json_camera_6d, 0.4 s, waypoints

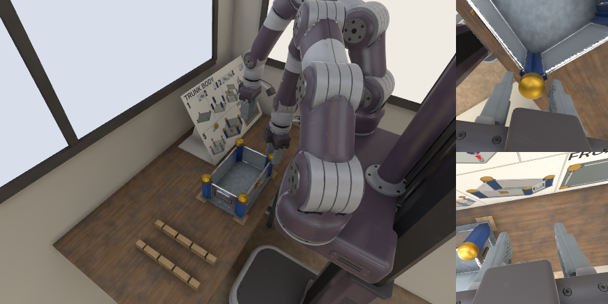R 82 -164 1035, -5 71 70, 52 -58 62, 58. L 163 11 925, -5 71 70, -23 -69 69, 48. Base. Camera 756, 5 -71 -70
{"right": {"position": [0.082, -0.164, 1.035], "rotation": [-0.852, -0.399, 0.339, 0.521, -0.582, 0.624], "gripper": 0.058}, "left": {"position": [0.163, 0.011, 0.925], "rotation": [-0.971, 0.130, -0.200, -0.234, -0.689, 0.686], "gripper": 0.048}, "base": [0.000, 0.000, 0.000]}

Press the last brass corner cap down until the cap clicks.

{"right": {"position": [0.082, -0.164, 1.035], "rotation": [-0.852, -0.399, 0.339, 0.521, -0.583, 0.624], "gripper": 0.058}, "left": {"position": [0.164, -0.001, 0.912], "rotation": [-0.971, 0.130, -0.200, -0.234, -0.689, 0.686], "gripper": 0.048}, "base": [0.000, 0.000, 0.000]}
